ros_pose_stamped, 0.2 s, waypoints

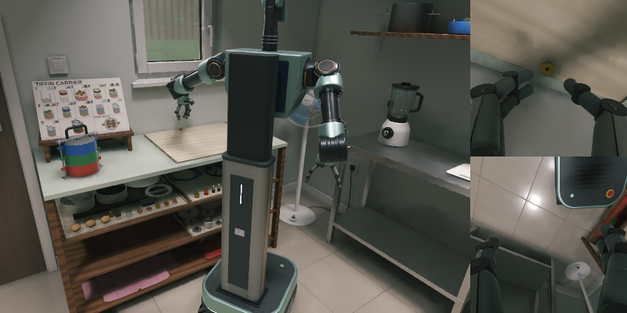R 162 -267 794, 0 0 -100, 0 100 0, 126, tips 0 -75 146, 12 74 147, -12 74 147. L 419 706 905, 3 15 -99, -99 17 0, 39, tips 0 29 146, 12 -28 147, -12 -28 146. Base. Camera -1240 -485 1465, 83 40 -38, 45 -89 3
right_pose: {position: {x: 0.1616, y: -0.2667, z: 0.7945}, orientation: {x: 0.000, y: -1.000, z: 0.000, w: 0.001}}
right_gripper: {position: 0.1261}
right_thumb: {thumb_x: 0.0000, thumb_y: -0.0749, thumb_z: 0.1456}
right_index: {index_x: 0.0115, index_y: 0.0737, index_z: 0.1467}
right_middle: {middle_x: -0.0115, middle_y: 0.0737, middle_z: 0.1467}
left_pose: {position: {x: 0.4185, y: 0.7063, z: 0.9047}, orientation: {x: -0.644, y: 0.762, z: 0.048, w: 0.057}}
left_gripper: {position: 0.0394}
left_thumb: {thumb_x: 0.0000, thumb_y: 0.0288, thumb_z: 0.1456}
left_index: {index_x: 0.0115, index_y: -0.0278, index_z: 0.1469}
left_middle: {middle_x: -0.0115, middle_y: -0.0277, middle_z: 0.1464}
base: {forward: 0.0000, left: 0.0000, turn_left: 0.000}

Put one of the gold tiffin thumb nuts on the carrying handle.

right_pose: {position: {x: 0.1614, y: -0.2670, z: 0.7944}, orientation: {x: 0.000, y: -1.000, z: 0.000, w: 0.001}}
right_index: {index_x: 0.0115, index_y: 0.0736, index_z: 0.1468}
right_middle: {middle_x: -0.0115, middle_y: 0.0736, middle_z: 0.1468}
left_pose: {position: {x: 0.4157, y: 0.7137, z: 0.8971}, orientation: {x: -0.643, y: 0.762, z: 0.050, w: 0.059}}
left_gripper: {position: 0.0395}
left_thumb: {thumb_x: 0.0000, thumb_y: 0.0289, thumb_z: 0.1456}
left_index: {index_x: 0.0115, index_y: -0.0279, index_z: 0.1469}
left_middle: {middle_x: -0.0115, middle_y: -0.0278, middle_z: 0.1463}
